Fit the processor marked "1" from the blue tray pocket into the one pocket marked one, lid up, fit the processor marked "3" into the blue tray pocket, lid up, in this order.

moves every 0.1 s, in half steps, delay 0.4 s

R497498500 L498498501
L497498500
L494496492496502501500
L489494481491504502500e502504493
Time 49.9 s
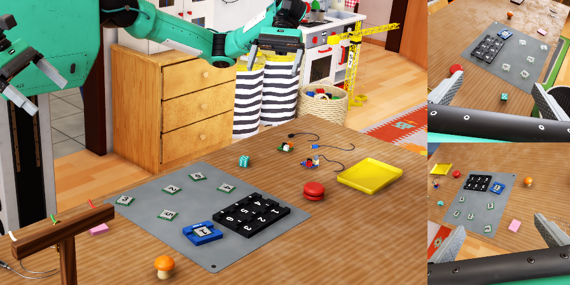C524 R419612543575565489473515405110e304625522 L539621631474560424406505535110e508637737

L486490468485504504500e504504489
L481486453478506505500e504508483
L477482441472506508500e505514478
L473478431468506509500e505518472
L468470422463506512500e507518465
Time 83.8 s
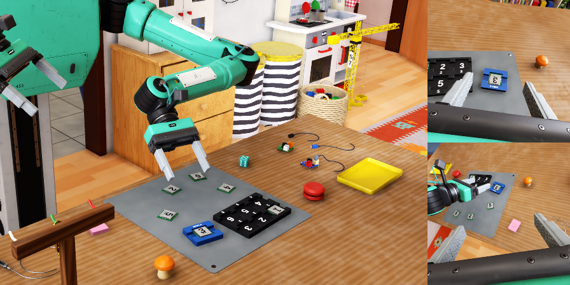C524 R418613543575565489473515405110e303625522 L490655547544557431415500447081e519626662

done
